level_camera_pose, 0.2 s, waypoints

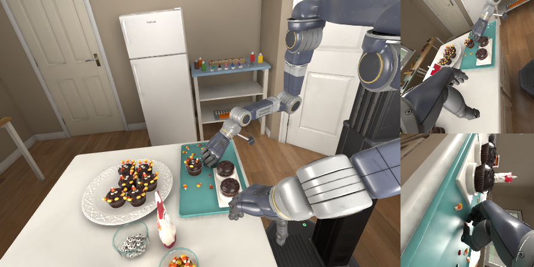R -34 570 711, -67 72 18, -25 0 -97, 1, tips 17 35 106, 18 59 108, 6 43 74, -10 40 66, -21 39 60. L 93 427 306, 1 100 1, 62 0 -79, 83, tips 15 2 124, 21 -96 125, 4 -96 126, -13 -96 121, -27 -95 107. Base. Camera 575, -5 52 86, 100 10 0
R492642428433572518475500403001t500500500i500500500m500500500r500500500l500500500 L523607327501600501562500421083t500500500i500500500m500500500r500500500l500500500 B500500500

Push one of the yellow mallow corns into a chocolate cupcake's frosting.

R492643428433572518475500403000t500502500i500495500m500500501 Lt500499500i500499500l500498500
